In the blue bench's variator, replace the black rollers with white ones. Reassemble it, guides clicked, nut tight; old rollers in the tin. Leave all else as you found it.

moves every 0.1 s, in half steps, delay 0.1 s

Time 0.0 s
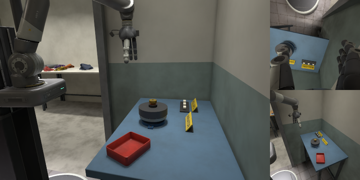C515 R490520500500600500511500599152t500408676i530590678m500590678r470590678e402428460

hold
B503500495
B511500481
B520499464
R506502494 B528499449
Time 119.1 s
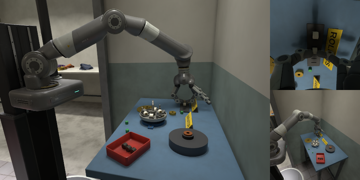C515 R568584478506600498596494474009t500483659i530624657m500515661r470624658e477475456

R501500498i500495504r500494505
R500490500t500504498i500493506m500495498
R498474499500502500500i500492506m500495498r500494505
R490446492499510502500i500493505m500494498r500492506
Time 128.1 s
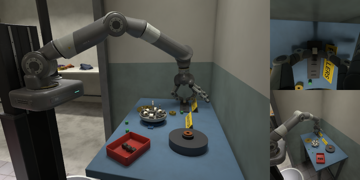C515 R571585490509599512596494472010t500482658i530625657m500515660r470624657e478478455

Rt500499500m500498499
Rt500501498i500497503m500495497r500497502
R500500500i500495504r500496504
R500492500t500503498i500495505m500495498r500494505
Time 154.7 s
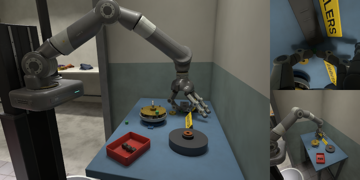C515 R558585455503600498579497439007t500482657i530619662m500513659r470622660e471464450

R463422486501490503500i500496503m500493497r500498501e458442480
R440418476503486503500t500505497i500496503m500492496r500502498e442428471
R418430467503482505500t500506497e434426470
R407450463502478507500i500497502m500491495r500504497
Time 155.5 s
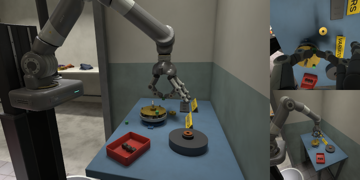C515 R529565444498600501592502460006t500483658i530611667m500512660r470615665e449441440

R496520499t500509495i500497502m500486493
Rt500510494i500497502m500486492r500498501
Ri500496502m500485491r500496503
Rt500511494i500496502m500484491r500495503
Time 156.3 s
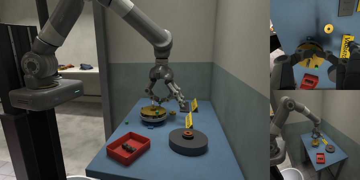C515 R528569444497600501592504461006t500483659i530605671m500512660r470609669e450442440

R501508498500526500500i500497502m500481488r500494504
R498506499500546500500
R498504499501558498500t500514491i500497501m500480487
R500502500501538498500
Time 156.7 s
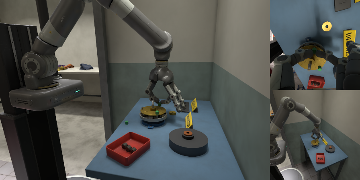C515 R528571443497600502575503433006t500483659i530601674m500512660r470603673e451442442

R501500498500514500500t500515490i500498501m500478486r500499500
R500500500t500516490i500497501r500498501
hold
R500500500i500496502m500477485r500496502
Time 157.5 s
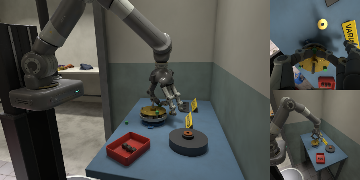C515 R528572443498600503570503429006t500483659i530595676m500512660r470598675e451443443

R500524500
R501526498
R500518500
R500510500
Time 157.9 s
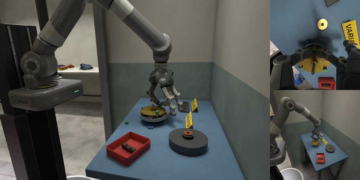C515 R528573443498600503570503429007t500482658i530594676m500512659r470596676e452443442

R500502500
R500494500
hold
hold
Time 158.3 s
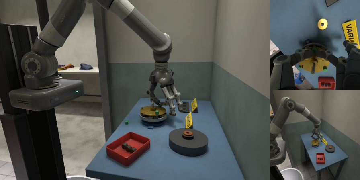C515 R528572443497600503570504429006t500483659i530594676m500512661r470596676e451443443

Rt500512493m500482489
Rt500504498m500493497
R500496500t500499500m500501500
Rt500498500m500502500
Rt500496499m500504499
Rt500495500m500505500
Rt500494499i500514493m500509499r500514492
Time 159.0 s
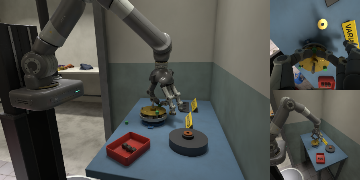C515 R528572443498600503570503429010t500480659i530594676m500514660r470596676e451443443

Ri500517491m500507500r500520488
Rt500498499i500521488r500520487
Ri500517488m500502500r500515489
R500496500i500513490r500510492
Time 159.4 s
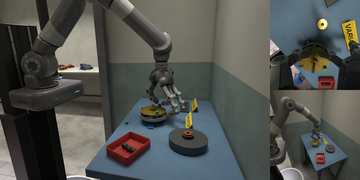C515 R528572443498600503570503429022t500476658i530617664m500521660r470617663e451443443

R498480499i500506495r500507494
R494460498500504500500
R473444491498522499500i500505496
R449440483498542499500r500501499
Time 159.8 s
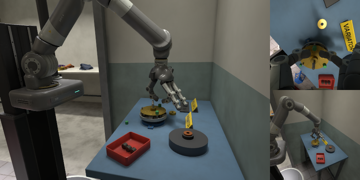C515 R527566443498600502568503426022t500476658i530622659m500522660r470623658e445439443

R418468475496568499500r500501499
R397508468494588498500i500502498
R390542468494592498500
R396560470496588501500
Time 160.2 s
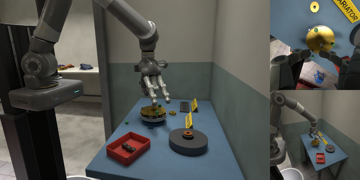C515 R505564436501600499510499400023t500476658i530623659m500522660r470624657e430430445

R408574472495580503500i500503497
R422578474495566503500
R449564483497544501500
R473544491498522499500
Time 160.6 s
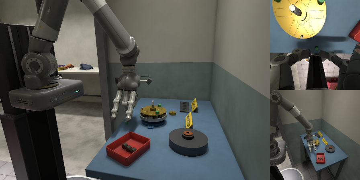C515 R488579431499600497461497408023t500476658i530622659m500522660r470625657e432431447

R490524497497508501500
R497508501499502502500
hold
hold
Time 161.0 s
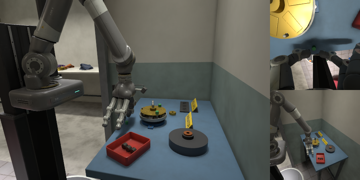C515 R487583431498600497457496410023t500476658i530622659m500522660r470625657e434432447

R500512500
R501524503
R502526501
R500520500
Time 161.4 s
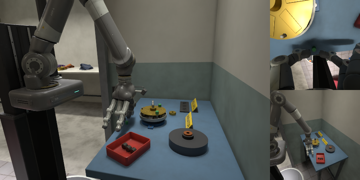C515 R487587431498600497457496410023t500476658i530622659m500522660r470625657e438434447

R498512499
hold
hold
hold
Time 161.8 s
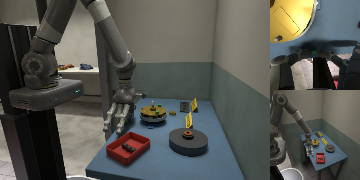C515 R487588431498600497457496410023t500476658i530622659m500522660r470625657e439435447

Rt500505500i500502498m500495500
hold
Rm500495500
Rt500504500i500503497m500495500
Rt500503500m500495500
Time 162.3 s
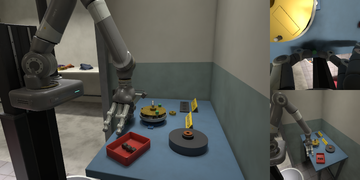C515 R487588431498600497457496410011t500481658i530621660m500515660r470625657e439434447

Rt500503500m500495500
Rt500504500m500495500
Rt500502498i500503498m500495497r500498502
R500494500i500501499r500496504
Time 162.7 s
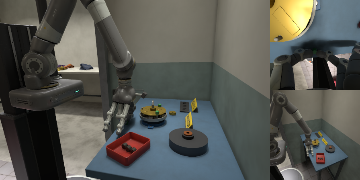C515 R487588431498600497457496410007t500483658i530622660m500513660r470624657e439434447

R500486500t500503498m500493497r500495504
R504466501t500504498i500498502r500494505
R513442504503504499500i500496503m500494497r500495504
R532422512503510497500t500505497m500493496r500495504
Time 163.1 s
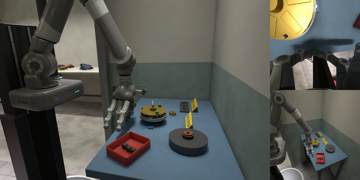C515 R488580431499600497456497410007t500482658i530620661m500512660r470618662e432431447

R554412520505518497500t500506497m500492496r500495503
R570426525507522498500i500495503m500491496r500496503
R572458526507522498500t500507497i500494504m500491495r500497502
R556492521505518497500t500507496i500494504m500489494r500497502
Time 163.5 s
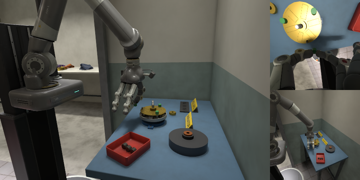C515 R501565436501600501443502418006t500483658i530614665m500512661r470613666e429430448

R530518512
R510522503501502498500t500508495i500497502m500488493r500497502
Rt500509495i500497502m500487493r500497502
R500502500
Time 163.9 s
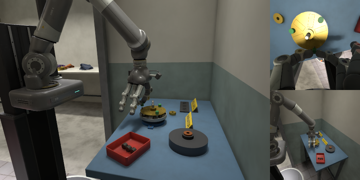C515 R505568438502600502440503420006t500483658i530610668m500512661r470610668e433432449

Rt500510495i500497502m500486492r500497502
Rt500510494i500497502m500485491r500497502
R498502499
R498506499t500511493i500497502m500483490r500497502
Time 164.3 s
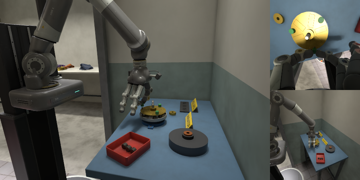C515 R505569438502600502440503420006t500483659i530607670m500512661r470607670e433432449

R500510500500494500500i500497502r500497502
R500508500500482500500t500512493i500496502m500482489r500497502
R501506498500464500500
R501506498500444500500t500513492i500497502m500481488r500497501
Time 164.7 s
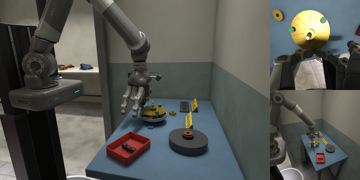C515 R505571438502600503458503409006t500483659i530603672m500512661r470604672e435432448

R503504499502450501500
R500502500502476501500t500514491i500497502m500479487r500497502
R498500499
Rt500515491i500497501m500478486r500497502
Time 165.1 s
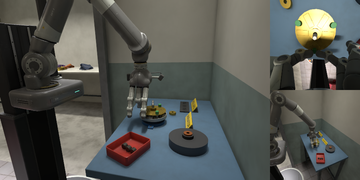C515 R506571438501600504474504403006t500483659i530600674m500512661r470601674e435433446

hold
R500504500t500516490i500497501m500477485
R500510500i500497501m500477484r500498501
R500516500
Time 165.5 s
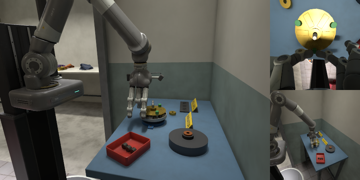C515 R506572438501600504474504404006t500483659i530597675m500512660r470598675e436433446

R500516500i500498501r500497501
R500522500
R500526500
R499522497
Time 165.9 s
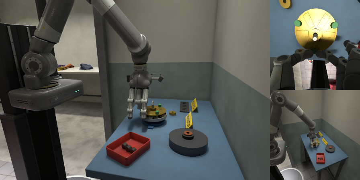C515 R506573438502600504474504404007t500483658i530595676m500513659r470595676e437433446

R499514497
R499504497
R499496497
R499494497
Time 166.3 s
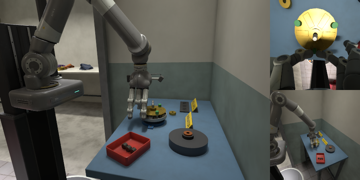C515 R506572438501600504474504404006t500483658i530595676m500512660r470595676e436433446

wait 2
Rt500512492i500499500m500481488r500499500
Rt500504498i500499500m500493497r500499500
Rt500499500i500501500m500501500r500501500
R500496500t500498500i500501500m500503500r500501500
Rt500496500m500504500
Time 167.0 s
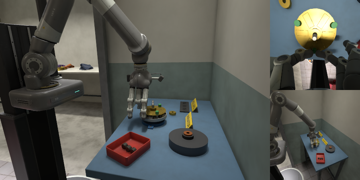C515 R506572438501600504474504404007t500482659i530596676m500512661r470596676e436433446

Rt500495500m500505500
Rt500494499i500514492m500508499r500514492
Ri500517491r500517491
Rt500498499i500517490r500517490
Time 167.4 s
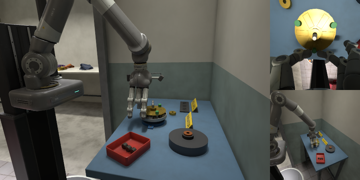C515 R506572438501600504474504404020t500477659i530606671m500520660r470606671e436433446

Ri500515489r500516489
R500498500i500512490r500511491
R501480496500496500500i500510492r500509492
R506462489500488500500r500504496
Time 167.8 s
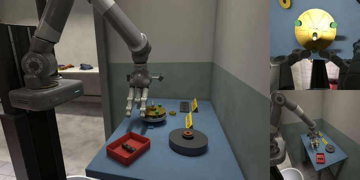C515 R506570437501600504475504403022t500476658i530622659m500522660r470620661e435432446

R523454470498462499500i500503498r500503497
R541456446498434499500r500503497
R552470433499420502500
R552488431500416500500r500503497
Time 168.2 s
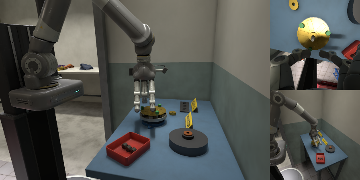C515 R512561429500600503510502401023t500476658i530625657m500522660r470618663e436433441

R552498433500414500500r500503497
R550504430498412499500
R551508428499412497500r500505496
R553512429499412497500r500506495
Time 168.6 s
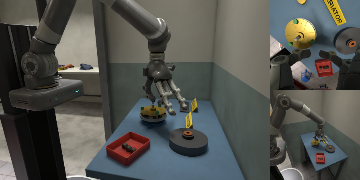C515 R523561414498600501570502428023t500476658i530625657m500522660r470615665e445439431

R553514429499410497500
R553518427499408497500r500505496
R553520427499410497500r500505496
R553522429501410498500r500505496e531554432
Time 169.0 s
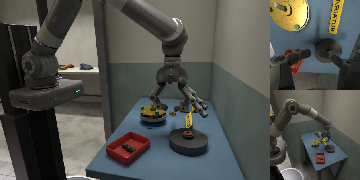C515 R537565396499600500600501499023t500476658i530625657m500522660r470621660e454449419

R545518439501422498500r500503497e521552431
R533514452499444497500e514538452
R519508473499466497500r500502498
hold
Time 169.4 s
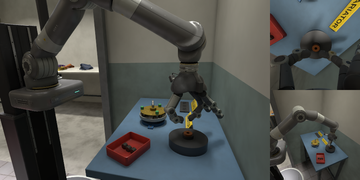C515 R545569385499600500590500543023t500476658i530625657m500522660r470624657e458458408

hold
R500500500501500498500
R500500500
hold
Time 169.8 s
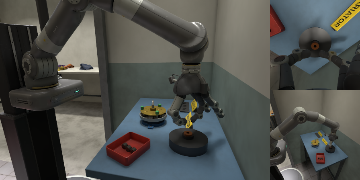C515 R545569385500600500590500544023t500476658i530625657m500522660r470625657e458458407

Rt500498503i500498501m500503503r500498501
Rt500484513i500491507m500517513r500491507
Rt500458521i500479515m500542520r500479515
Rt500442516i500472517m500556515r500472518
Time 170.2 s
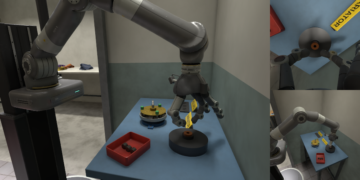C515 R545569385500600500590500544072t500453675i530612667m500549678r470612667e458458407

Rt500449507i500474514m500550505r500474514
Rt500465498i500484508r500484508
Rt500482496m500514497
Rm500506499
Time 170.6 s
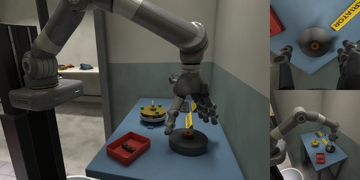C515 R545569385500600500590500544152t500410677i530592678m500588678r470592677e458458407

hold
R500510500m500501500
R500526500
R502544501
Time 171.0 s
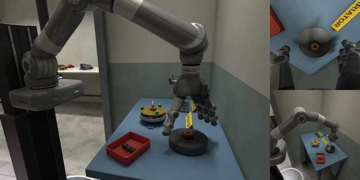C515 R545571385500600500590500544152t500407676i530591678m500591678r470591678e458460407

R502554501
R500554500
R500546500
R500530500
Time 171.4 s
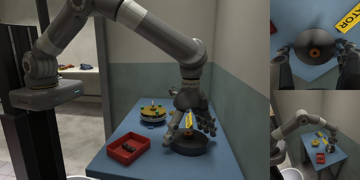C515 R545583385500600500590500544152t500407676i530591678m500590678r470591678e462465405

R500512500
hold
hold
R500500500t500509500i500491500m500492500r500491500
Rt500512500i500488500m500488500r500487500
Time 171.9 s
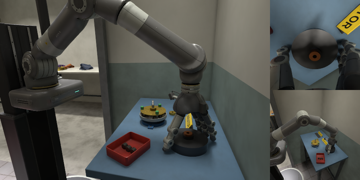C515 R545584385500600500590500544152t500407676i530590678m500590678r470591678e462465405

Rt500511500i500489500m500489500r500488500
Rt500509499i500490499m500489499r500489499
Rt500508500i500489500m500489500r500488500
Rt500507500i500489500m500489500r500489500
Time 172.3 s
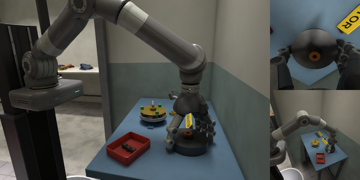C515 R545585385500600500590500544131t500421676i530573678m500575678r470572678e462465405

Rt500499502i500501501m500499501r500501501
Rt500508503i500500501m500495502r500500501
Rt500517504i500496501m500492502r500495501
Rt500520504i500493501m500490502r500492501
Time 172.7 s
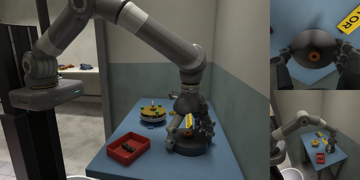C515 R545584385500600500590500544130t500422677i530571679m500575678r470570679e462465405

R500494500t500521502i500490501m500484502r500489501
R499484502i500490500m500483501
R498462508500498500500t500520501r500488500
R490438518500494500500r500489501
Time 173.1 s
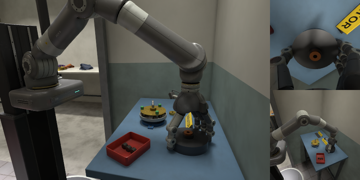C515 R545582385500600500590500544129t500423677i530569679m500575678r470569679e461463406

R480420536500490500500i500491501
R471412558500484500500
R461416574499478502500
R456424582499474502500
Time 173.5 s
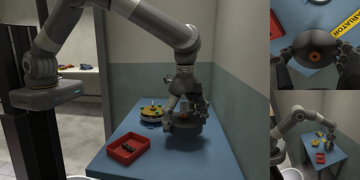C515 R539563397501600500584500555129t500423676i530569678m500574678r470568679e451449413

R454432588499474502500
R451440593499472502500
R447454598501470503500
R446468602501470503500
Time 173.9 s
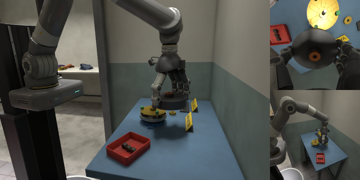C515 R528550417501600499570500572129t500423676i530569678m500574678r470568679e439437422

R451490593501474503500
R459516575502478501500
R473536550502484501500
R488546523
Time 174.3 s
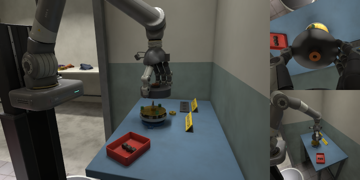C515 R519551433501600500557500582129t500423676i530569678m500574678r470568679e434433428

R498544508
R500536500
R498522499500498500500
hold
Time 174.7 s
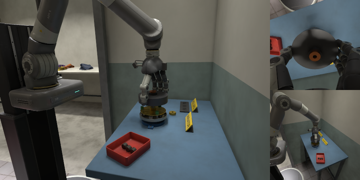C515 R519560435500600500556500583129t500423676i530569678m500574678r470568679e437435427

R500500500500500500500
hold
hold
R500510500
R501522498
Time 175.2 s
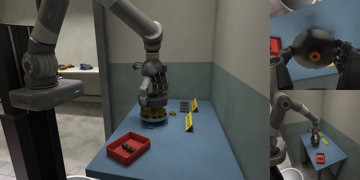C515 R519561435500600500556500583129t500423676i530569678m500574678r470568679e438436426

R501526498
R498522499
R497518501
R498518499
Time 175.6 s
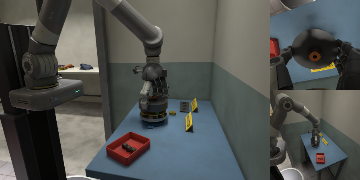C515 R519566435500600500556500583129t500423676i530569678m500574678r470568679e441438426

R500520500
R500520500
R500520500
R500518500
